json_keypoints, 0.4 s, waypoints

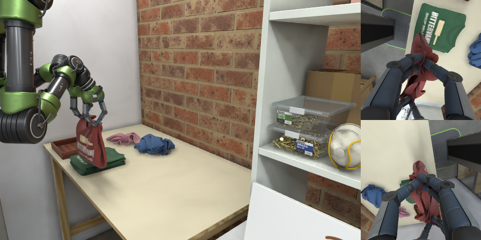R 303 -75 282, 0 0 -100, -98 17 0, 0, tips 0 -9 145, 12 2 146, -12 4 146. L 303 74 283, 0 0 -100, 98 18 0, 0, tips 0 12 144, 12 -4 147, -12 -5 146. Base. Camera -94 -1116 587, 61 75 -27, 77 -63 0
{"right": {"points": [302.9, -74.9, 401.9, 312.7, -76.4, 281.8, 293.0, -72.9, 281.9], "thumb": [0.0, -8.5, 144.5], "index": [11.5, 2.1, 146.4], "middle": [-11.5, 4.4, 146.4]}, "left": {"points": [302.3, 73.9, 402.7, 312.4, 75.5, 282.8, 292.7, 72.0, 282.7], "thumb": [0.0, 12.0, 144.0], "index": [11.5, -3.8, 147.0], "middle": [-11.5, -4.6, 146.0]}, "base": [0.0, 0.0, 0.000]}

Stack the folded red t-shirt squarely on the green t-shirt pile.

{"right": {"points": [303.0, -73.6, 402.0, 312.8, -75.1, 282.0, 293.2, -71.6, 282.0], "thumb": [0.0, 21.5, 125.2], "index": [11.5, -22.0, 131.2], "middle": [-11.5, -19.6, 132.4]}, "left": {"points": [302.5, 75.5, 402.7, 312.6, 76.9, 282.8, 292.9, 73.3, 282.7], "thumb": [0.0, -17.0, 126.7], "index": [11.5, 21.2, 132.0], "middle": [-11.5, 19.2, 132.2]}, "base": [-2.5, 17.1, 0.002]}
